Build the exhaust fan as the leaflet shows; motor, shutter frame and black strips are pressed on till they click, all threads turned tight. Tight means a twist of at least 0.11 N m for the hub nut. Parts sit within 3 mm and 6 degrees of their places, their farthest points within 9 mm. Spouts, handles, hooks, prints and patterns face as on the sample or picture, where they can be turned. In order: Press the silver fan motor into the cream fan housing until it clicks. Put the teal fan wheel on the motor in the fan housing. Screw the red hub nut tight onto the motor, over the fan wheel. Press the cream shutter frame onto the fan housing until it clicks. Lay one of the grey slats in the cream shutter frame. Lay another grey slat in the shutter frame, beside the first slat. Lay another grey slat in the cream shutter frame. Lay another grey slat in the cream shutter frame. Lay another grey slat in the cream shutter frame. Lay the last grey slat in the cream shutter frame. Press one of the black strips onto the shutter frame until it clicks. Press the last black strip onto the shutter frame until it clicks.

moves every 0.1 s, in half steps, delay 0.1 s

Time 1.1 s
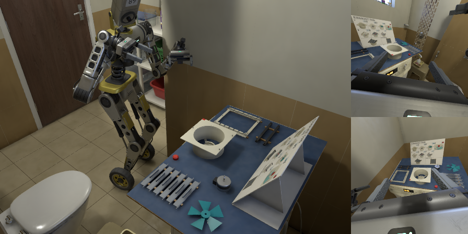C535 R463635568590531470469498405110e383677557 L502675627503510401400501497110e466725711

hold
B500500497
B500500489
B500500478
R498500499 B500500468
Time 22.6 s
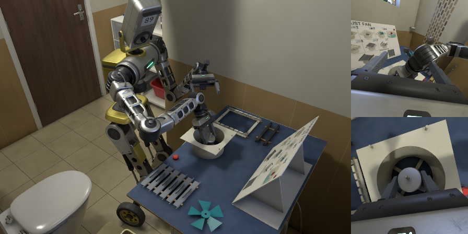C535 R537725523531591473435499424059e469680487 L533675550506510401400501494110e493725632

R500442500 L544500559
R500420496499500497500e507460492 L540500554
R500410484 L533500541
R503428453496502495500 L519500523
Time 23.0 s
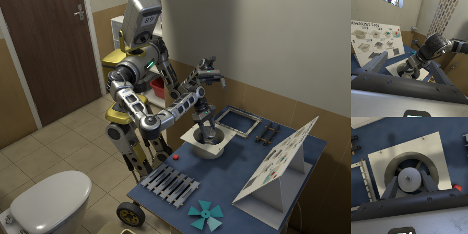C535 R537717523532591473435499424059e470675486 L540675561506510401400501494110e497725639

R506456421495502492500
R507478404495500490500
R507488399493500489500
R509492400493500489500
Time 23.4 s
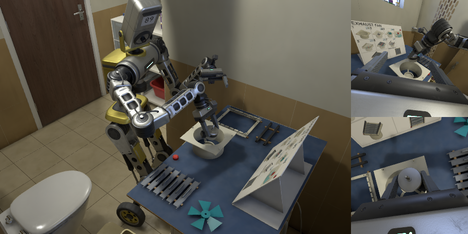C535 R538703508537588470435501424059e463669480 L544675565506510401400501494110e498724641

R509492400493500489500
R507492399493500489500
R507494399493500489500
R506498401493500489500
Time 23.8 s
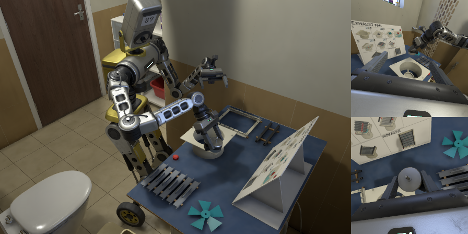C535 R540702486544583465435502424059e451668475 L544675565506510401400501494110e498724641

R506506405493500489500
R506534424494500491500
R506564448495502492500e484516500
R504586474496502495500e492520502
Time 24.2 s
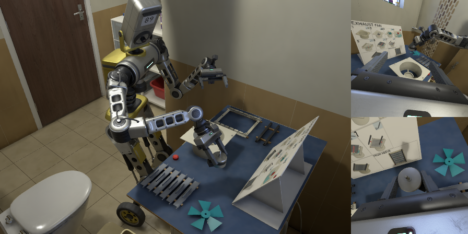C535 R542706466550578462436504424059e444669473 L544675565506510401400501494110e498724641

R500592493498500496500
R500584504
R500568504498500499500
R501540503
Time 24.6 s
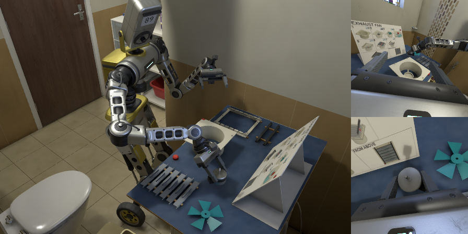C535 R542725462552575460435504424059e442675474 L544675565506510401400501494110e498724641

R501516503
R499502502
hold
hold
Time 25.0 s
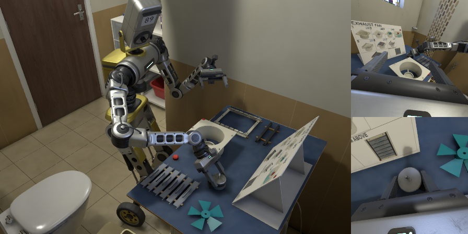C535 R542731462552575459435504424059e443677475 L544675565506510401400501494110e498724641

R499498502
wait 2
R500502500
R500508500
R500510500
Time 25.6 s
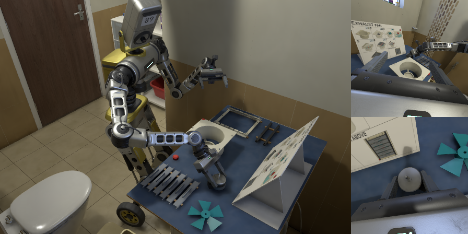C535 R542732462552575459435504424059e443677475 L544675565506510401400501494110e498724641

R502510501
hold
hold
hold
R499502502500500500519
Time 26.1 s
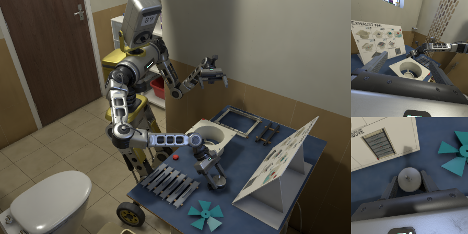C535 R543733462552575459435504424059e444678476 L544675565506510401400501494110e498724641

hold
hold
hold
R500500500502496501500
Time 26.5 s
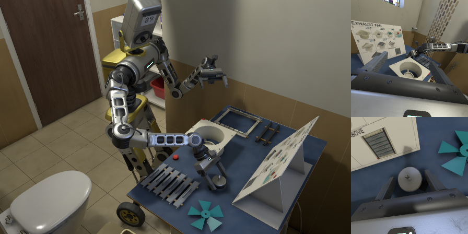C535 R543733462552575459435504424078e444678476 L544675565506510401400501494110e498724641

R502498501501486503500
R502496501500476507500
R502496501501470510500
R500496500501466510500
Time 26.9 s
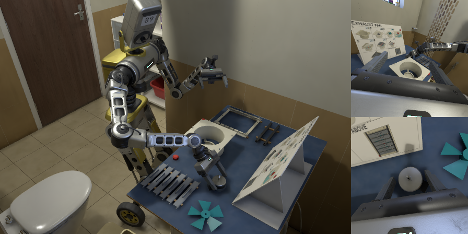C535 R543733463554577465443502418078e443677475 L544675565506510401400501494110e498724641

R501498503500466512500
R501498503502466513500
R502498504503464511500
R501500503501464510500
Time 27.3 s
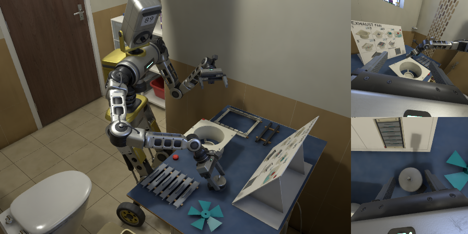C535 R543733463554581477463499407078e442674474 L544675565506510401400501494110e498724641

R501500503500464512500
R499498502500464512500
R499498502500464512500
R499498502500464512500
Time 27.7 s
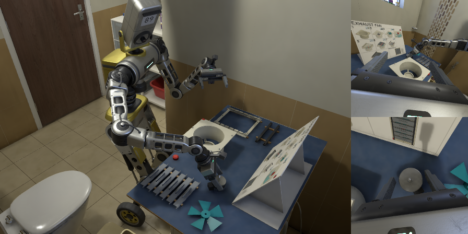C535 R543732464550586495492498400078e444673475 L544675565506510401400501494110e498724641

R498500503501464510500
R498500503501468510500
R499500502501474510500
R500500500500482507500
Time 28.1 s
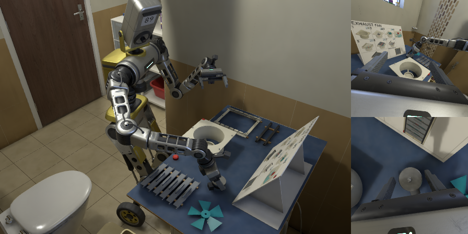C535 R543732464543590507518499402078e449674476 L544675565506510401400501494110e498724641

R498504499
R498506499500498500500
R498506499
hold
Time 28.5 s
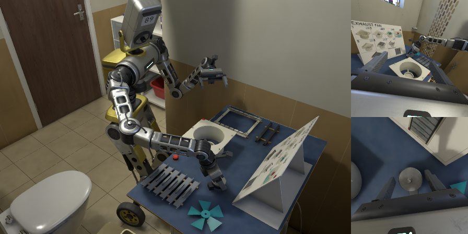C535 R542733464539591511526500404078e452674477 L544675565506510401400501494110e498724641

hold
hold
R500500500500500500460
R500500500500500500460
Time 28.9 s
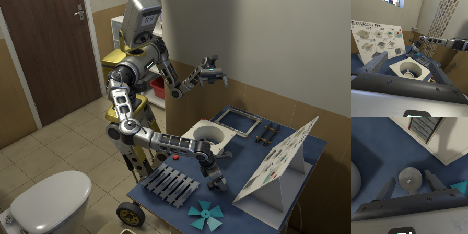C535 R542733464540591511526500404075e452674477 L544675565506510401400501494110e498724641

R500500500500500500460
R502500501500500500490
R502486501500500500490
R501460503498500499490
R500428504498502499500
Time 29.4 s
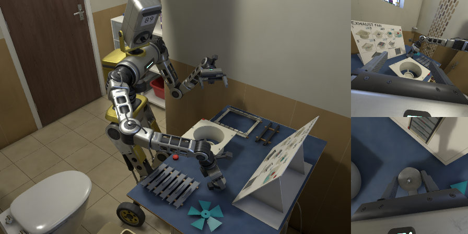C535 R542733464539591512526501404059e452674477 L544675565506510401400501494110e498724641

R498406511500506500500 L499498502
R498400522500510500500e487458490
R496404533500512500500e489460491
R495420546500518500500e490470494
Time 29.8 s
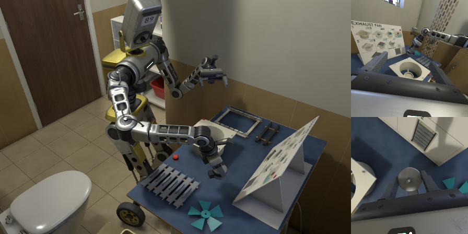C535 R542717466540591510523500403059e449667475 L544675565506510401400501494110e498724641

R495442562501528498500
R494466576501532498500
R492486579500534500500
R492498579502536501500
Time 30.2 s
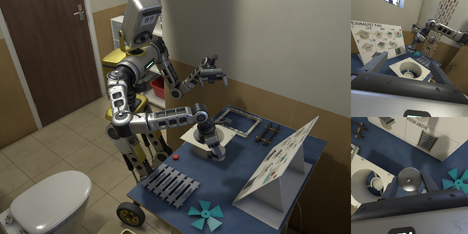C535 R541702480541591501504500400059e447662473 L544675565506510401400501494110e498724641

R492502582503536499500
R492502582501534498500
R491504581500534500500
R492504579502534501500
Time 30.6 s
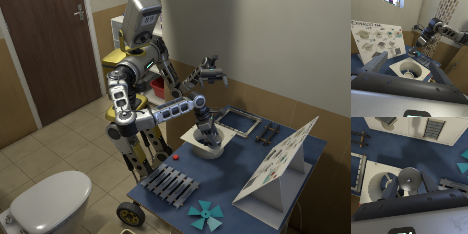C535 R540702495541591492481500402059e451662475 L544675565506510401400501494110e498724641

R492502579502534501500
R492506579500534500500e557498525
R492516579500536500500
R492538563501530498500
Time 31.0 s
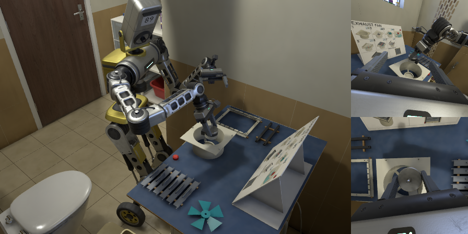C535 R538704515537591481454500411059e462663479 L544675565506510401400501494110e499724641

R496568537501518498500
R497582512502510501500
R499574502
R499552502500502500500
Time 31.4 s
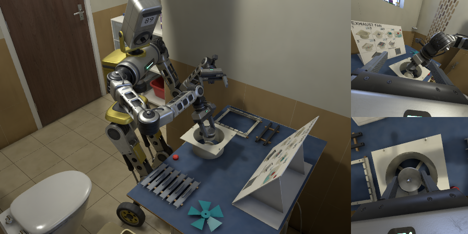C535 R537717524534591475440501420059e469669484 L544675565506510401400501494110e499725641

R499526502
R500508500
hold
hold
